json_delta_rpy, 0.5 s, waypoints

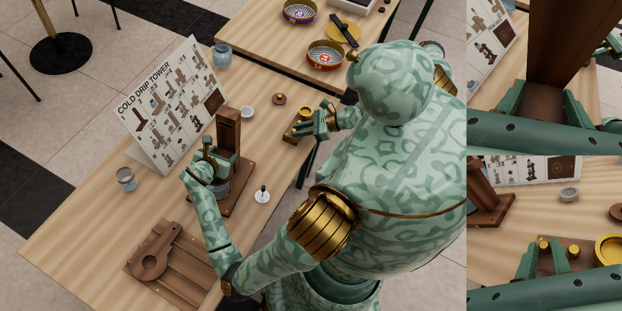R 385 -207 53, 73 47 -50, 54 -84 -1, 23. L 472 86 148, 23 -79 -57, -96 -29 0, 63. Base. Camera 16 566 1144, 36 -41 -84, -75 -66 0

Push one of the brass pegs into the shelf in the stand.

{"right": {"position": {"x": 0.4, "y": 0.0, "z": -0.4}, "grip": 0.06}, "left": {"position": {"x": 0.3, "y": 0.0, "z": -0.4}, "grip": 0.70}, "base": {"forward": 0.0, "left": -0.1, "turn_left": 0.0}}
